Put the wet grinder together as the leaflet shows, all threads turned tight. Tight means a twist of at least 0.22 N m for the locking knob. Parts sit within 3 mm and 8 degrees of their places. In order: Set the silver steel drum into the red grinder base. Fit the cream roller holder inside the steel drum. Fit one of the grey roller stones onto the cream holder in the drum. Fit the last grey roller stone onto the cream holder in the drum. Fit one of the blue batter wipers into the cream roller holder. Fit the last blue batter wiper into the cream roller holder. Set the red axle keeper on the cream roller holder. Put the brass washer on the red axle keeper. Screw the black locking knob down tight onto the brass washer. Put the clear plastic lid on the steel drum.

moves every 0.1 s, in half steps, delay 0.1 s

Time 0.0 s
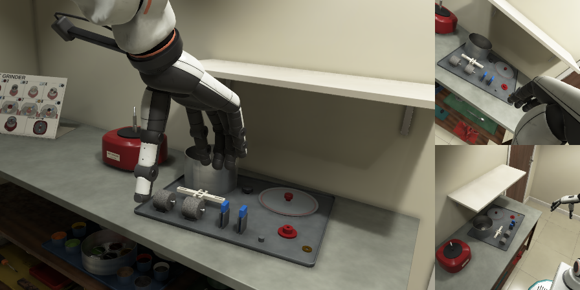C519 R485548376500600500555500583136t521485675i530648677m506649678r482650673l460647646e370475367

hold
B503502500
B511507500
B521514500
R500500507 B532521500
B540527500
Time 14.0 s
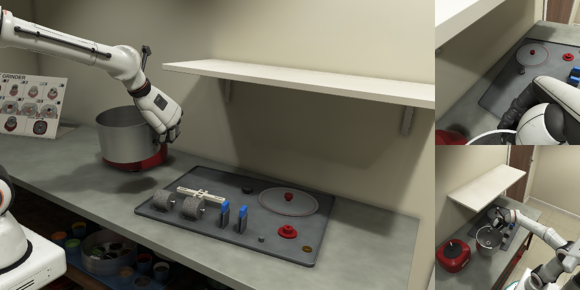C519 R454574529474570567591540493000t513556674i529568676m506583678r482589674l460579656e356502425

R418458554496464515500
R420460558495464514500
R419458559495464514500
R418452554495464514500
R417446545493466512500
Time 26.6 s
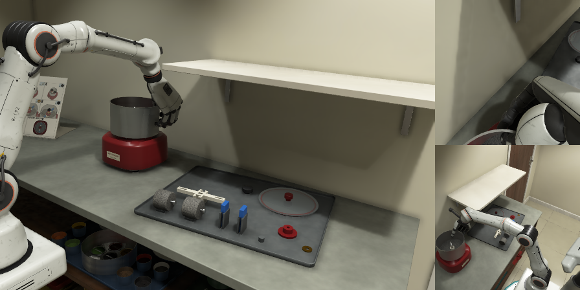C519 R447583597465575556587548491000t514556674i529569676m505584678r481588674l460577655e388511470

R500498497500500500500t508517494i500493497m501491496r500497499l500499500
Rt501503499i500499499m500498499r500499500l500499500
Rt500499500i500501500m500501500r500501500l500501500
Rt500499500i499502500m500502500r500502500l500502500
Rt501499500i500502500m500504500r500503500l500503500
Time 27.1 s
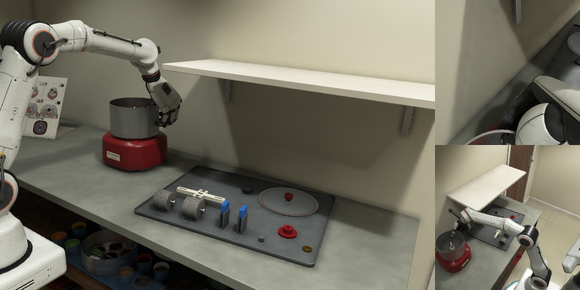C519 R447582597466575557588546491002t513553675i529570676m505584678r481589674l460578655e388510469

Rt501499500i500503500m500504500r500503500l500503500
Rt504493500i500512501m500507500r500506499l500509500
Rt507486501i500518502m500509500r501507499l498515500
Rt508485501i500518502m501506500r501504499l500510500
Rt504493501i501511501m501502500r501499499l501508500
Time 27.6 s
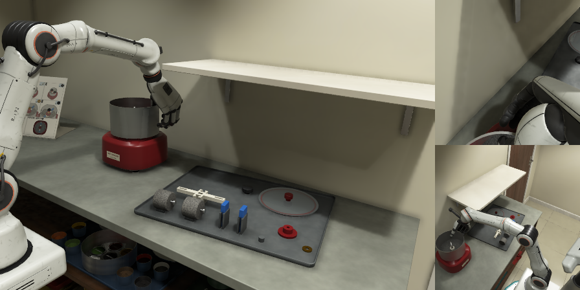C519 R448582597465575556587548491025t518542675i529585677m505593677r482597673l459591655e388511470

Rt501500501
Rl501503500
R500490497t500502500i500501500r500499500
R502472494500500497500
R500448493499502494500
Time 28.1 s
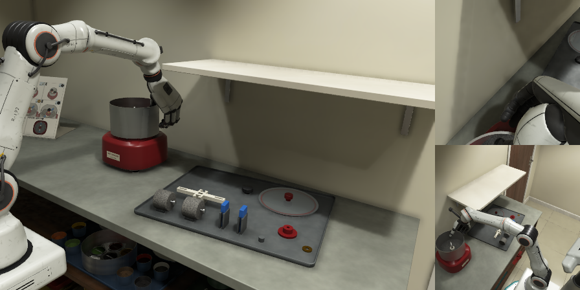C519 R448581597465575556587548491032t521540676i530593678m506594677r482594672l461596655e389511470

R495422496497504490500
R493410500494506485500
R490414500490512480500
R490428500491514478500
R492446501494510481500
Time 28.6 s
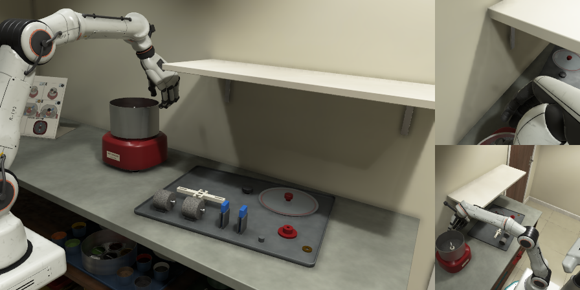C519 R447561596479582554592535482032t521540676i530593678m506594677r482594672l461597655e385510469

R494466501495506486500
R497484500
hold
hold
hold
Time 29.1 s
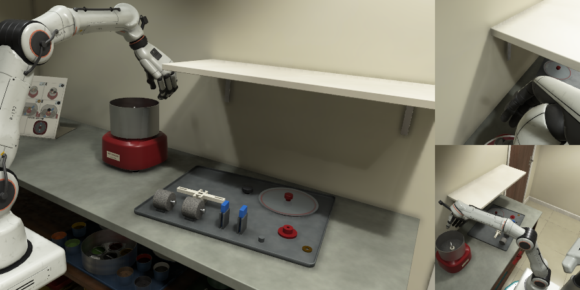C519 R447556597488584552594527477032t521540676i530593678m506594677r482594672l461597655e383510471

hold
hold
hold
R498496499
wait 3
Rt501499501i500502501m500499500
Rt500490502i499513503m500491495r500496498
Rt500471504i496529504m501475473r501477483l503486495
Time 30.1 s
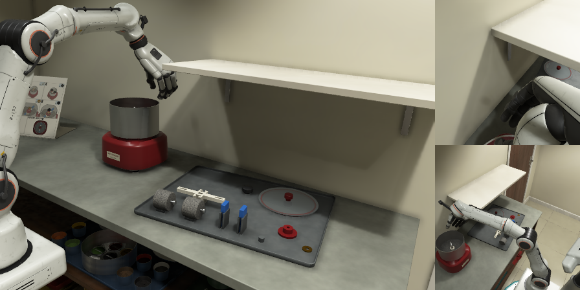C519 R446555597488584552594527478033t521539677i530594678m506593677r482594672l461597655e383510471

Rt500455500i494545499m502470449r503465458l509464475
Rt501461498i493541495m502483443r504468436l510459448
Rt500472495m502493462r502488448l504476445
Rr501499467l501496458
Rt500494498m501499491l499502482
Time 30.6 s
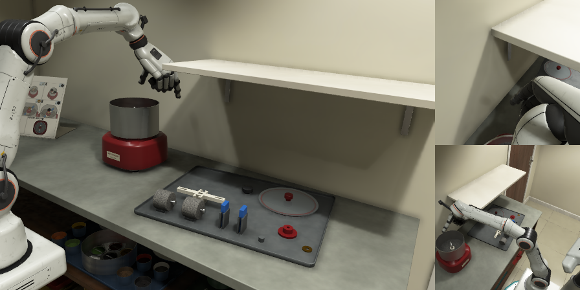C519 R446555597488584552594527478095t521488676i522647677m509562612r486556603l470554598e383510471

Rr500500493l500501493
R501500496t500506502i499492502l500500497
R494504481497494500500t500512502i500487502l501500498
R484510461494488501500t500516501i500483501
R473516435490480503500i500488500
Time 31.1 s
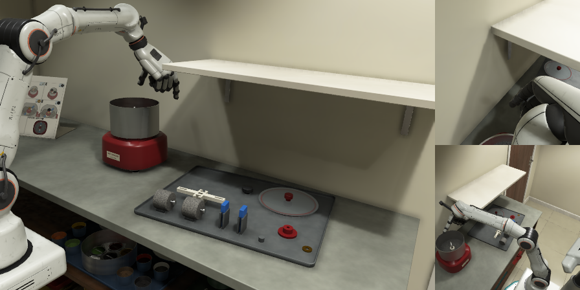C519 R445557595486585551594527480085t521494677i521637678m509562605r486557594l470556585e383510470

R465524417488474503500t500508499i500490499
R461528409485472504500t500510500i500488500
R457530406482470504500t500513500i500487500
R465530407482468504500t500512500i500487500
R470532406484468505500t500511500i500488500
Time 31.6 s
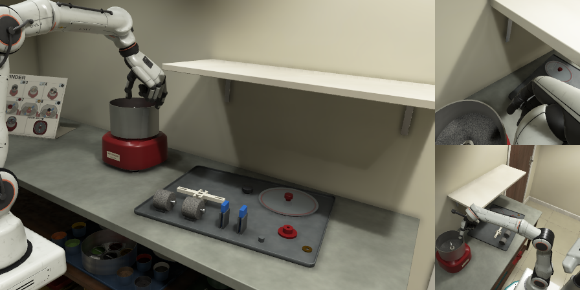C519 R435564572473590535596528501056t521512677i521617678m509562605r486557594l470555585e377503452

R483536405486466505500t500510500i500495500
R501540408488464503500t500502500i500500501
R519546410489462504500t500505499i500493499m500500499r500501499l500500499
R533548415492464504500t500499500i500499500m499500500r500501500l500500499
R547548420493464502500t500504500i500498500l501500500
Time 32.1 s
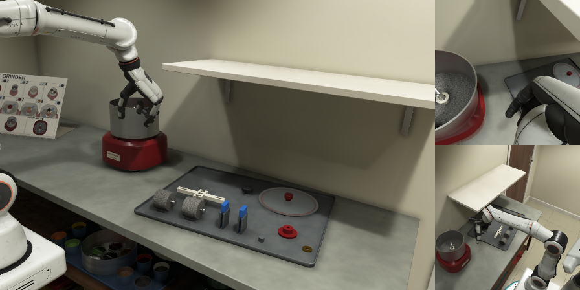C519 R434576546462591514590533529041t521522676i522606678m509562605r486557593l470556584e371501438

R556548424497464500500t501511499i501491499m500500499r500500499l500500499
R565550429500464500500t500502500i499500500m500500501r500500501l500500501
R572548434502466497500t499500500i500502500m500500501
R576548442504468495500t499496501
R581546448505468494500i500502500
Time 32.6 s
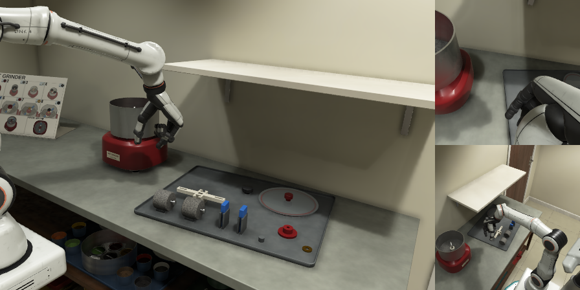C519 R450589526459591501575533557037t521526676i522606678m509562606r486557594l470555585e374501439

R586546451506468492500
R586544451510470490500
R583544455510470487500
R583544455512470484500
R579546457511470481500
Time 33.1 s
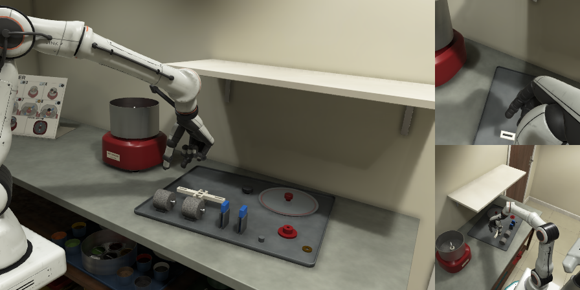C519 R474602513467594497557523579038t521525677i522607678m509562606r486557594l470556585e389503444

R575542459511472481500
R558532468509478484500
R542524477507484488500
R521512488504492491500
hold
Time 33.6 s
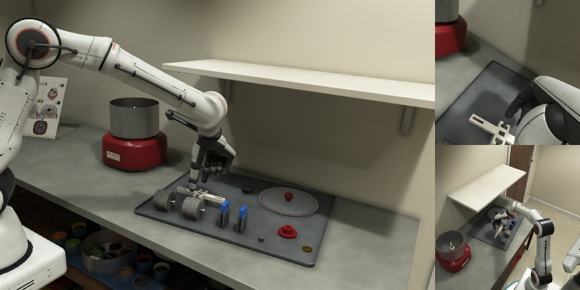C519 R491612505480598500541509591038t521525677i522607678m509562606r486557594l470556585e403508445

hold
hold
hold
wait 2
R497498500
R496498502
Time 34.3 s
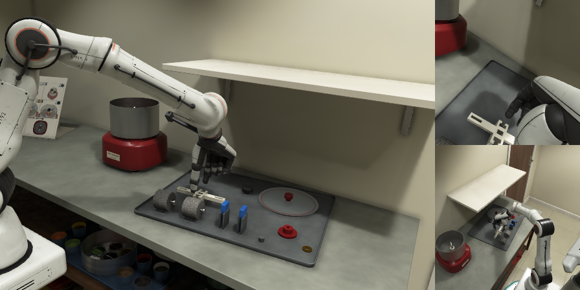C519 R492612505481598500542508591038t521525677i522607678m509562606r486557594l470556585e403508444

hold
hold
hold
R503514500
R506530499503500500500
R504536501
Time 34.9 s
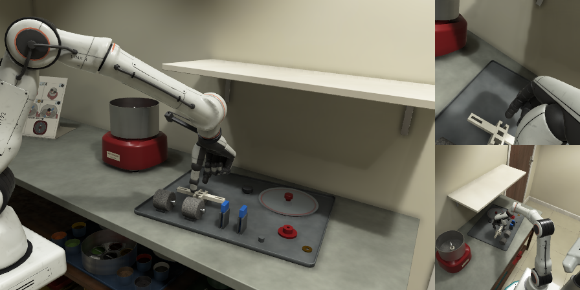C519 R491612505481598500542508591038t521525677i522607678m509562606r486557594l470556585e403508445

R503532500
R498530499
R498526499
R498516499
hold
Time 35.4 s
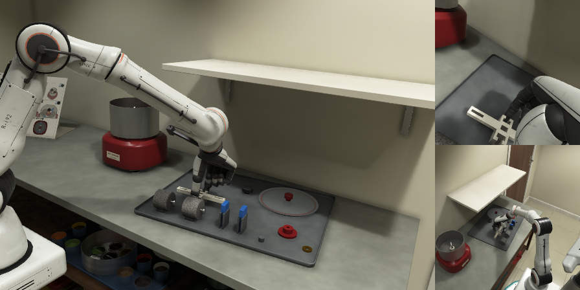C519 R492622505481598501542507591038t521525677i522607678m509562606r486557594l470556585e407510446

hold
hold
Rt500506500i499495500
Ri499489500
Rt500506500i500490500
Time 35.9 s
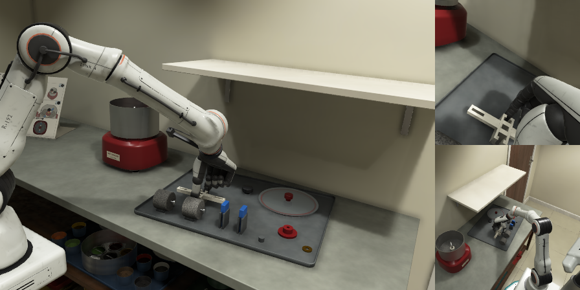C519 R492623505481598501542507591037t521526677i521606678m509562606r486557594l470556585e407510446

Rt500505500i500499500
Rt500503499i500497499l500500499
Rt501509498i501491498m500500497r500500497l501500497
Rt502513497i502484497m500499495r500500496l501501496
Rt502515497i502484497r500500496l501501496
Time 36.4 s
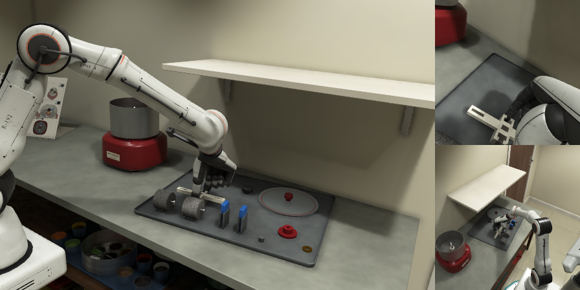C519 R492623505481598501542507591028t521532676i521600678m509562605r486557594l470556584e407510446

Rm500500495r500500496l501501496
Rt501515497m500500495r500500496l501501497
Rr500500496l501501497
Rm500500496r500501496l500501497
Rm500500496r499501496l500500497
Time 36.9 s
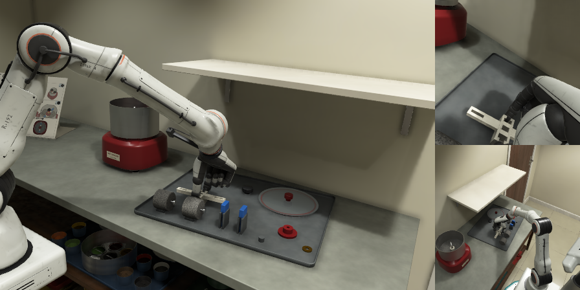C519 R492623505481598501542507591026t521533676i522599678m509561597r486557587l470557579e407510446

R498494499m500500496r499501496l500501497
R498486499m500501496r499501496l500501497e500490500
R498476499e500476500
R498466499e502466501
R497456500m500502498r500502498l500501499e500460500
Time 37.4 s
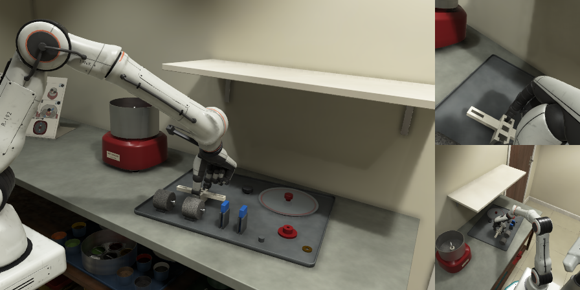C519 R493620505481598501542507591026t521533676i522599678m509562591r486559581l469559573e407508446

R497444500e496456499
R498446499e497456498
R498454499e500458500
R498458499e503460500
R498458499e500460500
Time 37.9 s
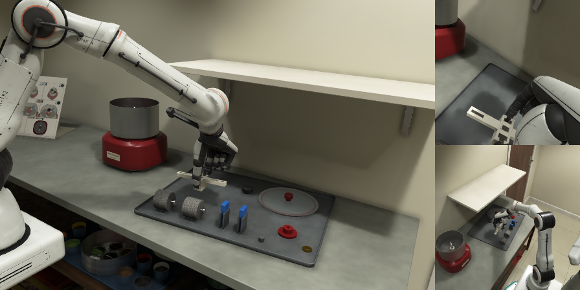C519 R492607505481598501542507591027t521533676i522599678m509564589r486560579l469560572e407496445

R498458499e502460501
R498458499e502460501
R498456499e500460500
R498458499e500460500
R498460499e502460501
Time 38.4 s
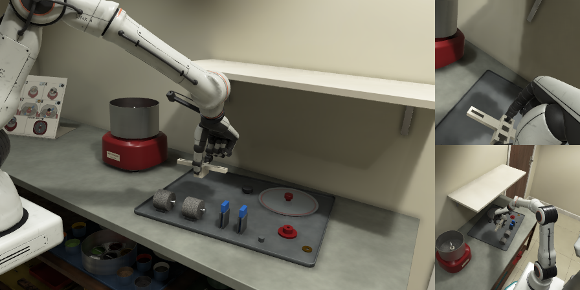C519 R492596505481598501542507591027t521533676i522599678m509564589r486560579l469560572e407485445

R497460500e502460501
R497456500e500460500
R498458499e500460500
R498458499e502460501
R498458499e502458501
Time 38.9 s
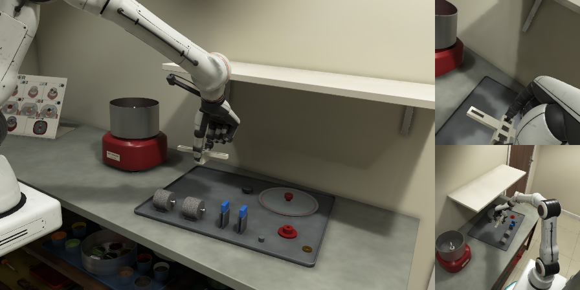C519 R492585505481598501542507591027t521533676i522599678m509564589r486560579l469560572e407475445

R498460499e503458500
R498468499e506462502
R498478499e504472501
hold
hold
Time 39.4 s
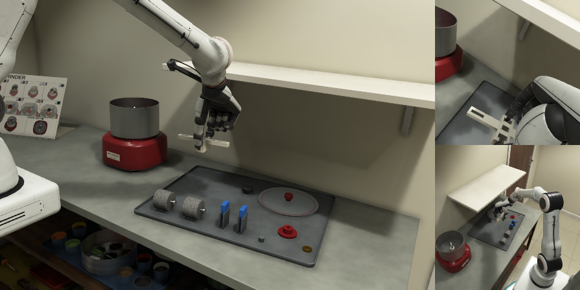C519 R493576505481598501542507591027t521533676i522599678m509564589r486560579l469560572e407464446

hold
hold
hold
R477494501496506505500
R453492503492512511500
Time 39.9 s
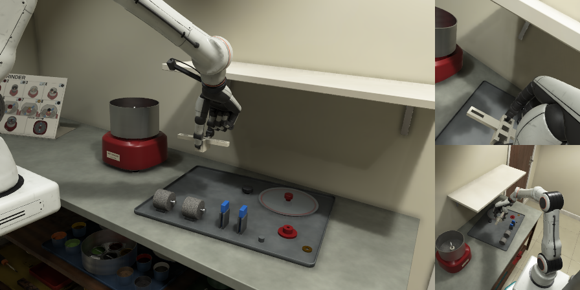C519 R492576505481598501542507590027t521533676i522599678m509564589r486560579l469560572e407464446

R428490506486518515500t502514498r500501500
R414488506483524520500
R404484509482528521500
R404480511480528520500
R405474517479528519500
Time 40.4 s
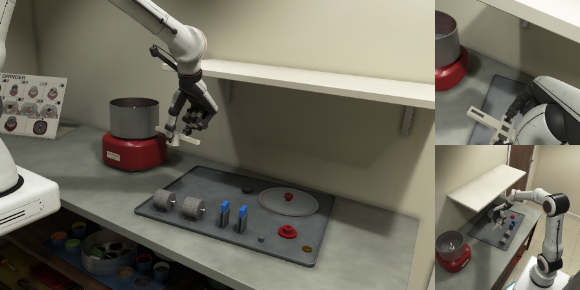C519 R470574507465593494557527577027t522533677i522599678m509564589r486561580l469560572e395459445

R406470523478530516500
R408464527478530513500
R407458531477530511500
R410452538478532506500
R413450543478532503500
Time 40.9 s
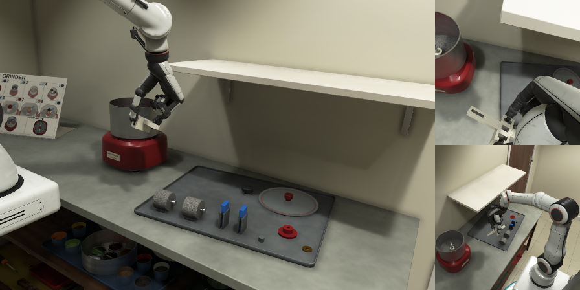C519 R445564514451587489572547551027t522533677i522599678m509564589r486561580l469560572e379455442

R419450549479532502500
R424454556480534500500
R430458560481534496500
R437460565483534493500
R443464570487534488500
